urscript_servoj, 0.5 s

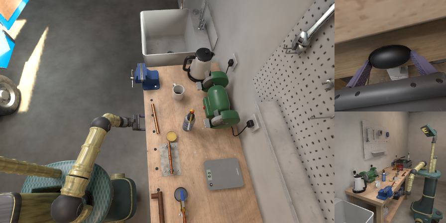R joints -75 94 2 68 -99 69 -19, 393 502 36, 94 0 -34, 0 -100 0, 92. Torso joints 775. Camera 463 19 1293, 6 41 -91, 99 -10 2
servoj([-1.3123, 1.6458, 0.0353, 1.1827, -1.7193, 1.1963, -0.3388])
rq_move(42)
set_torso([0.775])

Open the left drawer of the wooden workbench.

servoj([-1.4511, 1.6297, 0.1069, 1.2528, -1.6243, 1.3061, -0.2866])
rq_move(65)
set_torso([0.773])
